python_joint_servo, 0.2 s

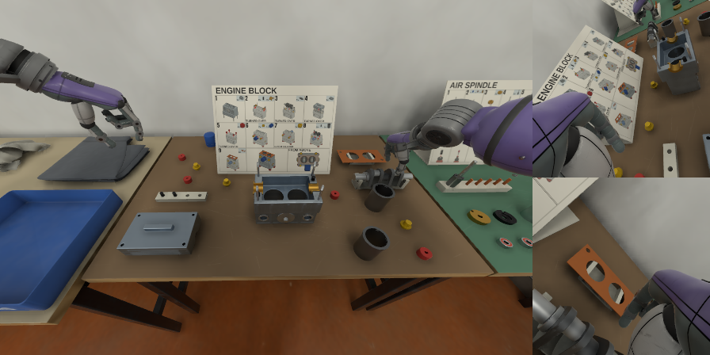R joints 133 63 -117 91 59 -50 38, 606 -398 903, 0 -27 -96, 100 1 0, 29, tips 15 16 125, 15 77 125, 6 43 74, -10 40 66. L joints 117 67 -68 84 112 -81 -41, 531 323 1042, 0 0 -100, -50 86 0, 24, tips 15 -20 124, 15 -74 126, 6 -44 74, -10 -40 66. Torso joints 383. Base. Head 0 45. Camera 182 0 1265, 71 0 -71, 0 -100 0
right.servo_j([2.317, 1.094, -2.044, 1.592, 1.034, -0.880, 0.669])
right.gripper.move(0.029)
right.move_thumb(0.015, 0.016, 0.125)
right.move_index(0.015, 0.077, 0.125)
right.move_middle(0.006, 0.043, 0.074)
right.move_ring(-0.010, 0.040, 0.066)
left.servo_j([2.034, 1.170, -1.191, 1.468, 1.946, -1.414, -0.723])
left.gripper.move(0.024)
left.move_thumb(0.015, -0.020, 0.124)
left.move_index(0.015, -0.074, 0.126)
left.move_middle(0.006, -0.044, 0.074)
left.move_ring(-0.010, -0.040, 0.066)
torso.move(0.383)
base.move(0.000, 0.000, 0.000)
head.move(0.000, 0.785)

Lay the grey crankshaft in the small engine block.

right.servo_j([2.281, 1.078, -2.045, 1.587, 0.996, -0.863, 0.708])
right.move_index(0.015, 0.078, 0.125)
right.move_middle(0.006, 0.044, 0.075)
right.move_ring(-0.010, 0.041, 0.066)
left.move_thumb(0.015, -0.019, 0.124)
left.move_index(0.015, -0.073, 0.126)
head.move(0.000, 0.783)
